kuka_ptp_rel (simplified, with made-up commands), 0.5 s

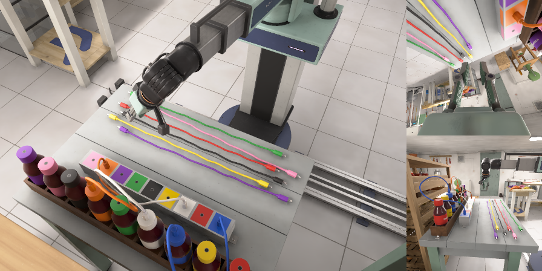R joints 5 93 93 87 -32 -91 -71, 684 -176 980, -1 -53 -85, 91 -35 21, 24. Torso joints 649. Base. Camera 1108 287 1666, -52 -29 -80, -48 88 -1

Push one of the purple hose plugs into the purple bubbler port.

PTP_REL {A1 2.84, A2 -11.15, A3 -1.7, A4 -1.5, A5 -18.15, A6 9.39, A7 -8.32}
